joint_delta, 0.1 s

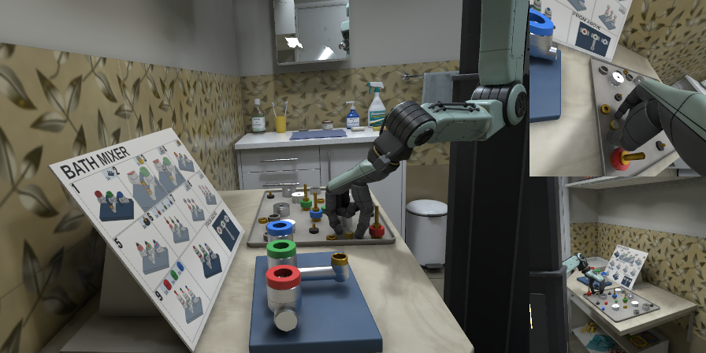R joints 16 -8 103 -36 -86 77, 405 -215 23, 0 0 -100, -6 -100 0, 16, tips 20 32 148, 20 80 150, 8 52 90, -13 48 80. Torso joints 753. Base. Camera 1104 140 337, -75 -62 -23, -63 78 -7

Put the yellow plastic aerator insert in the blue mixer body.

R499501501500498499496t500504500i500497500m500500500r500500499
